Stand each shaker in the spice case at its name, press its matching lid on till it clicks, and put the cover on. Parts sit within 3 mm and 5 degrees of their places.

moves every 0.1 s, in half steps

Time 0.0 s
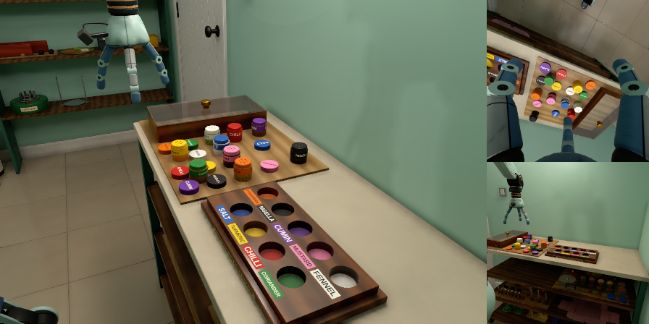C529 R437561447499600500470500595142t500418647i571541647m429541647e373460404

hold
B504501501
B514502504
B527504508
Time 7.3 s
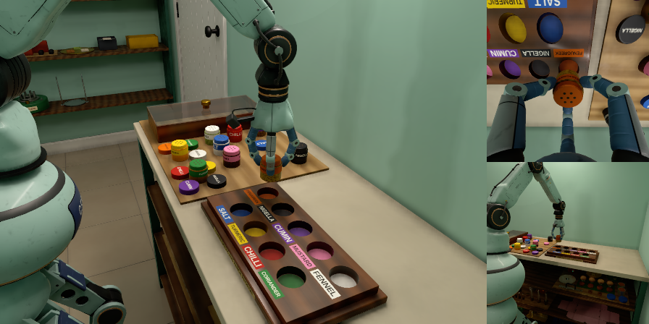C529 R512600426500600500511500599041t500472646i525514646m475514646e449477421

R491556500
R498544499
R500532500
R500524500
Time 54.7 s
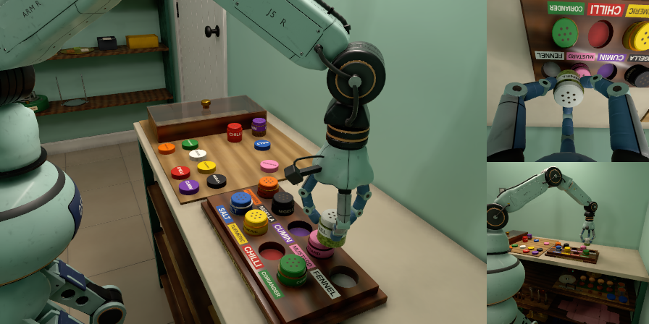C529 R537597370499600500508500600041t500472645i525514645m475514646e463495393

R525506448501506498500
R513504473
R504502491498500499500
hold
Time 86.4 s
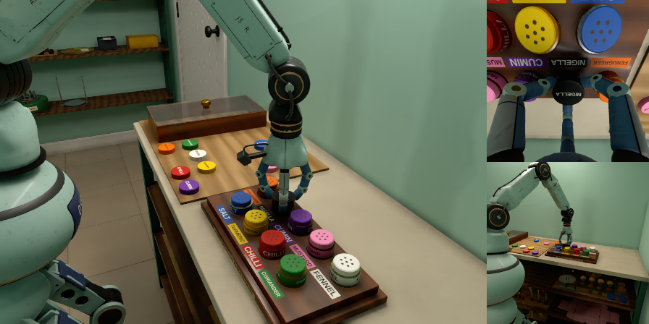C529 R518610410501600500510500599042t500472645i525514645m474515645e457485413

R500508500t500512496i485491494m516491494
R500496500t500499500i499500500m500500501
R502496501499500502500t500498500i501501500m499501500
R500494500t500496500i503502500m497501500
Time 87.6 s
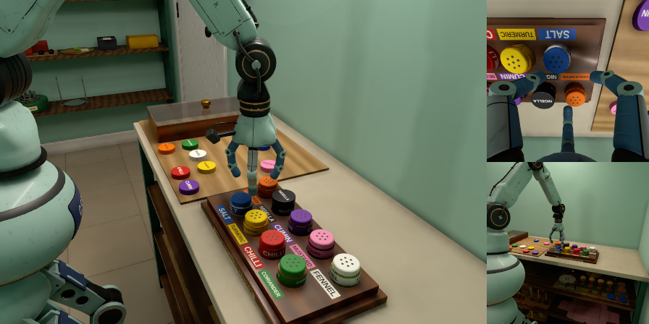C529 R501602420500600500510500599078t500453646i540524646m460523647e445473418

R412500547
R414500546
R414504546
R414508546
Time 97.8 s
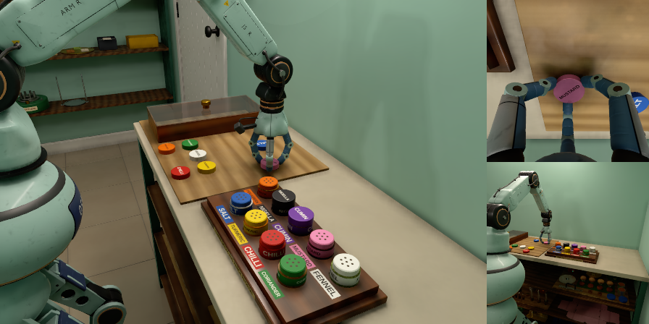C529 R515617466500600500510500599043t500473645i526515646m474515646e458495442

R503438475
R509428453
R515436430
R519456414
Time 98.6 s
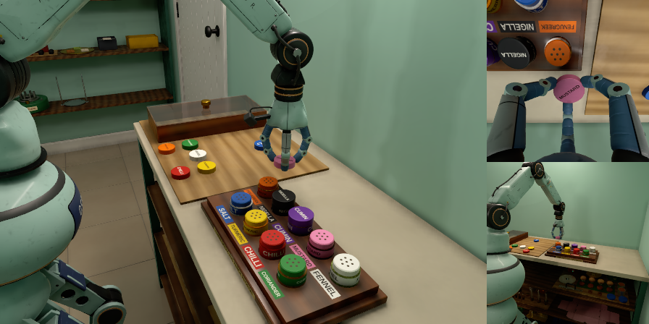C529 R522600433500600501510499599043t500473645i526515646m474515646e454483424

R521500399
R520502401
R520500401
R522500398
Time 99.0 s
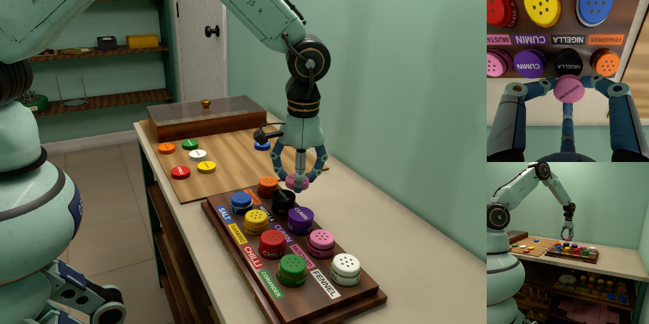C529 R526600411500600501510499599043t500473645i526515646m474515646e457485414

R520500397
R519500398
R520500401498500499500
R518504405
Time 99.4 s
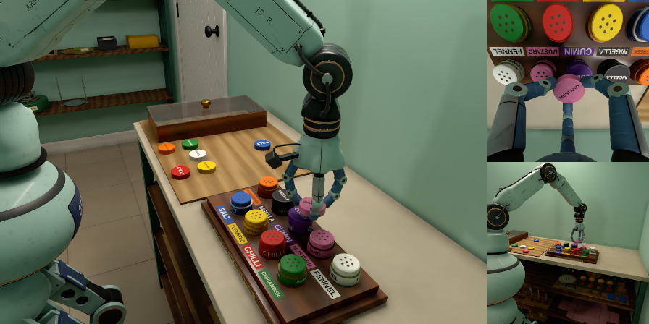C529 R531601388500600501510499599043t500473645i526515646m474515646e460489403

R517504422
R510506447m530485484
R505504471
hold
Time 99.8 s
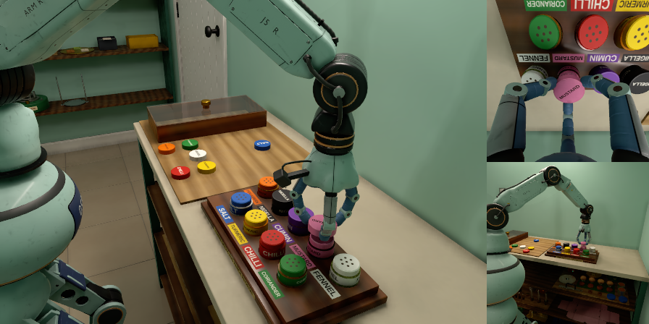C529 R533602378500600501510499599043t500473645i526515646m474515646e462492397

hold
hold
hold
R502514501
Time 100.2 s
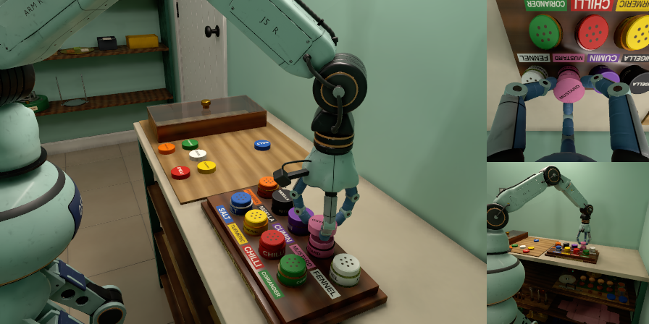C529 R533602378500600500510500599043t500473645i527515646m474515646e462492397

R504526502
R504526502
R502520501
hold
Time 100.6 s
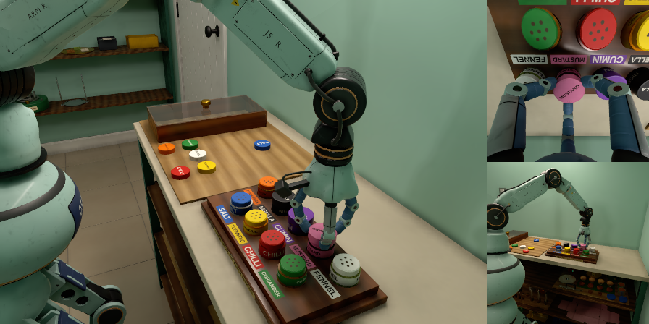C529 R533607379500600500510500599043t500473645i527515646m474515646e464495397

hold
hold
R500510500
R500520500
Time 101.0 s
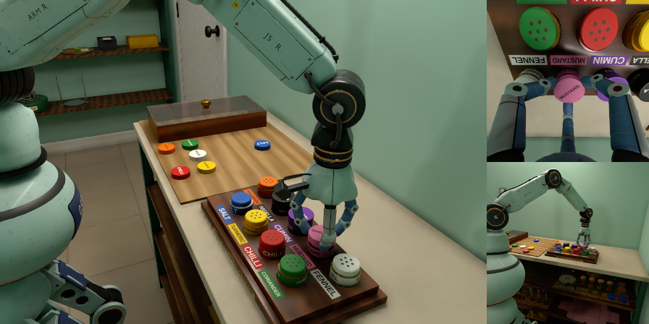C529 R533608379500600500510500599043t500473645i527515646m474515645e464496397

R500524500
R498526499t500522491i469484484
R500526500
R500526500499500502500t500522490i470483484m528483485
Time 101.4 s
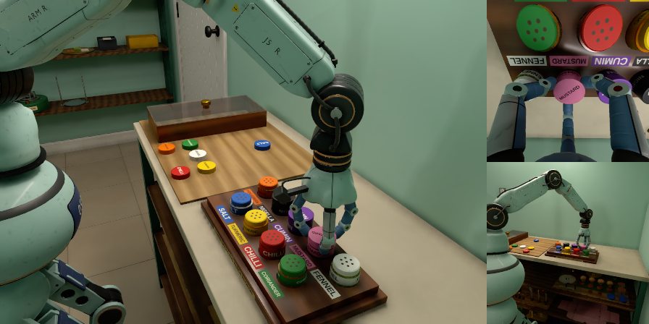C529 R533609378501600500510500599042t500473645i527515645m475515645e465497396

hold
hold
R500508500t500517493i477487490m522488490
R500496500t500506498i491495498m508496498
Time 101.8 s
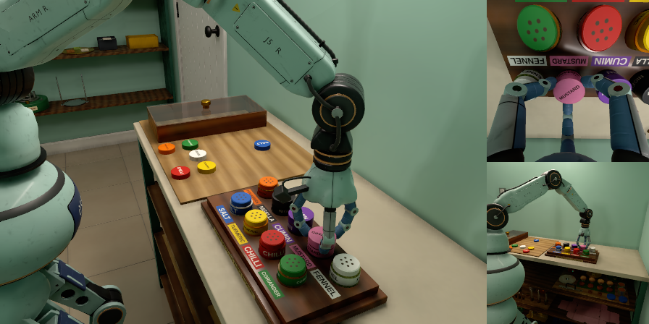C529 R533609378500600500510500599043t500472645i527515646m474515645e464497397

R500496500t500499500i501500500m500501500
R500494500t500497500i502501500m498501500
R500490500t500496500i503502500m497502500
R499482502t500483500i513508500m486508500
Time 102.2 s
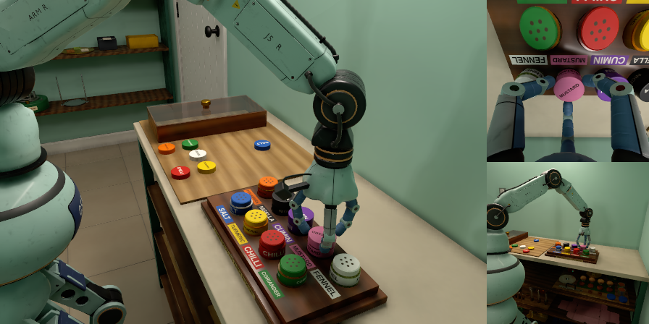C529 R533607379500600500510500599051t500468646i530517646m471517646e464496397

R491468515t500484501i513508500m486508501
R478456532i509505501m490506501
R461462555i503502500
R448476573
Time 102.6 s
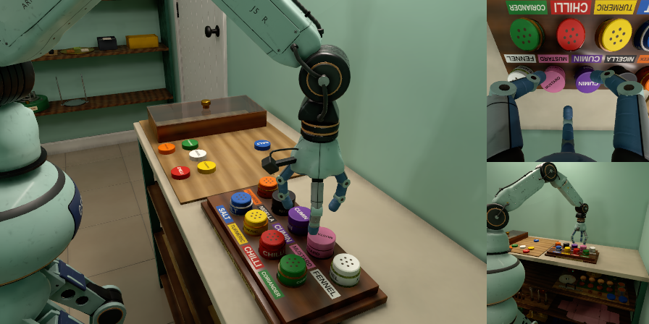C529 R527599387501600500510500599078t500453647i541524647m459524647e459488401

R444490582
R440496585
R440500585
R441500583
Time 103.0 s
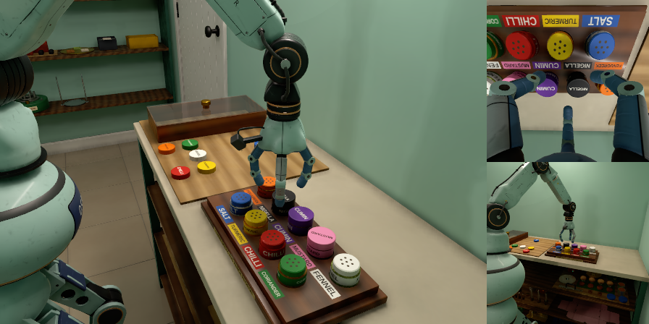C529 R514599406501600499510501599078t500453647i541524646m459524647e451478410

R441500583
R443500584
R442500585
R441500583
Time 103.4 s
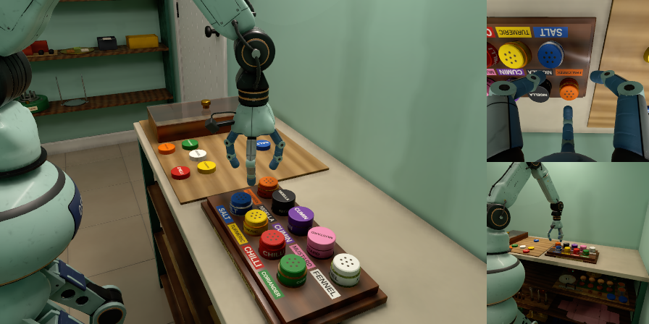C529 R501598424501600499510501599078t500453647i541524646m459524647e444472419

R442500581
R440500585
R443500584
R443504584502500501500
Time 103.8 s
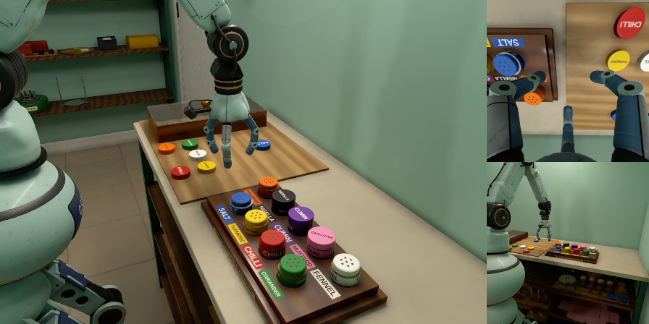C529 R488599442501600499510501599078t500453647i541524646m459524647e437468427

R441508583
R442514581
R445530578
R452544568
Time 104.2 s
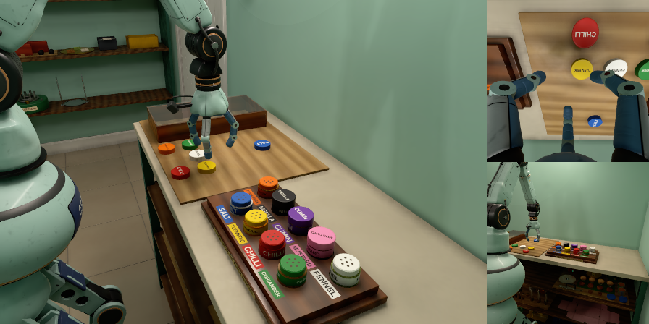C529 R476603460501600499510501599078t500453647i541524646m459524647e433468435

R468550545
R485546522
R495526506
R499508502502500501500
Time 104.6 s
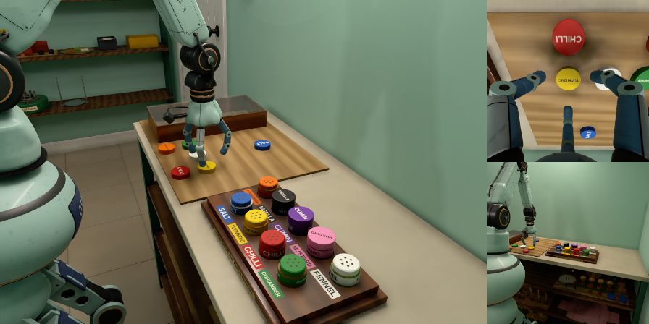C529 R473611464500600499510501599078t500453647i541524646m459524647e437473441

R500500500
hold
R501504498t500506500i495497500m505497500
R501522498t500512500i490494500m510494500
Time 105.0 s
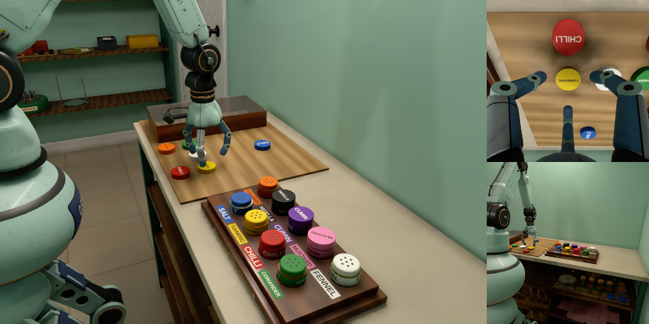C529 R473612464500600500510500599073t500456647i539522646m461522647e437473441

R501538498t500512500i490494500m510494500
R500540500t500512500i490494500m510494500
R500532500t500510500i490494500m510494500
R500518500t500506498i493496498m508495497
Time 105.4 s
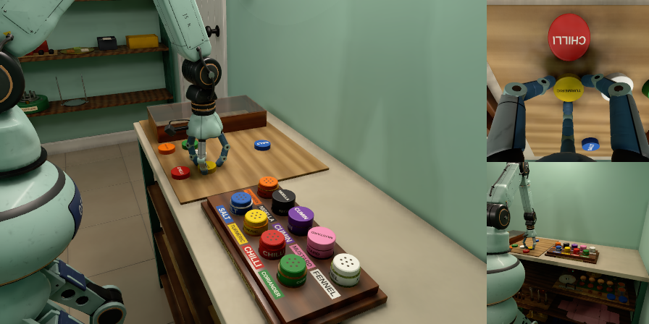C529 R473619464500600500510500599048t500470647i528516647m472516647e442478444

R498506499t500514495i482490493m518489492
Rt500522490i472484485m528484485
R500502500t500524490i470483484m530484484
hold
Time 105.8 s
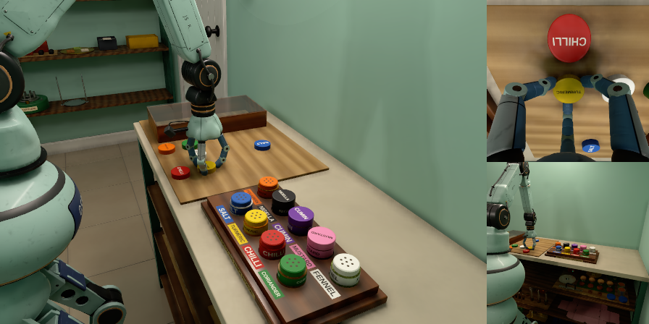C529 R473620464500600500510500599043t500472646i526515646m474515646e442479444

hold
R501480498t500522490
R503460495
R508440477
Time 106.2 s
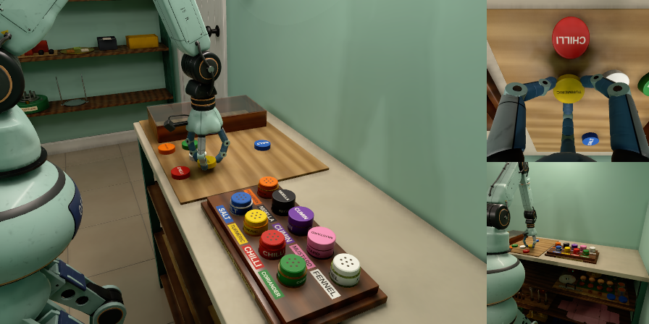C529 R473614463500600500510500599043t500472646i526515646m474515646e440476442

R520428458
R529438439
R535456421
R539472412
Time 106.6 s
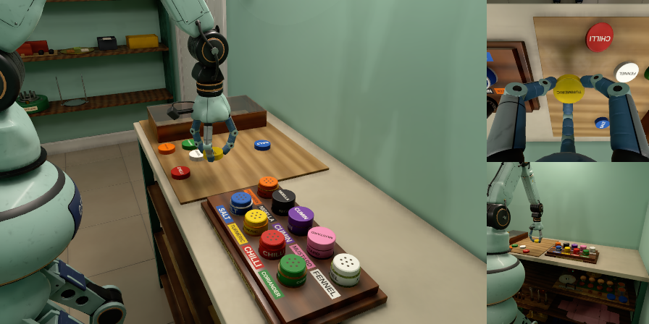C529 R480602448500600500510500599043t500472646i526515646m474515646e435468432

R540482411
R541492409
R540498406
R539500408
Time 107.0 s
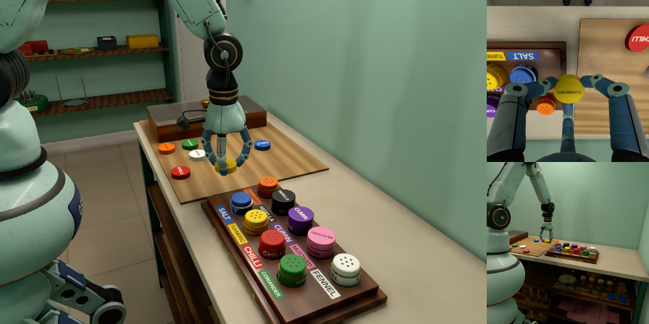C529 R488600428500600501510499599043t500472646i526515646m474515646e437467422

R541500409
R541500409
R541500409
R540502406
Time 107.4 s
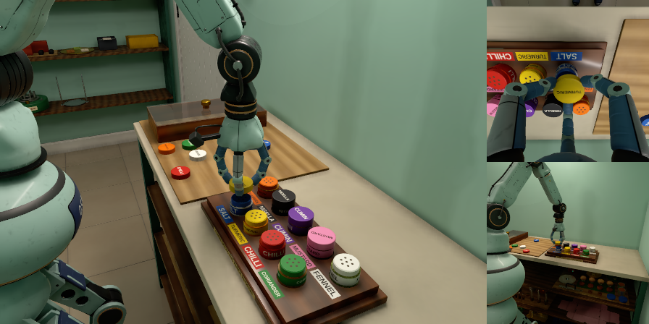C529 R497600408500600501510499599043t500472646i527515646m474515646e442470414

R538504410
R531506429
R523504451
R510502474
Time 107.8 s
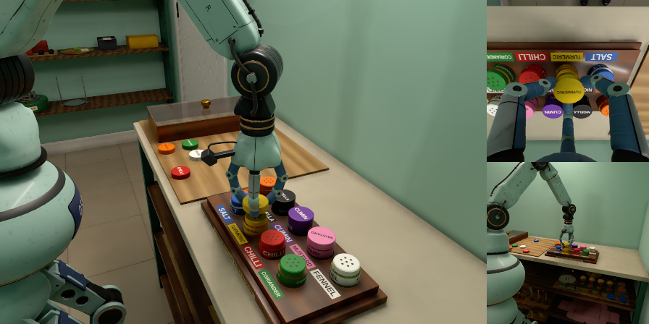C529 R504601394500600501510499599043t500472646i526515646m474515646e447474406

hold
R500500500
R500500500498500499500
hold
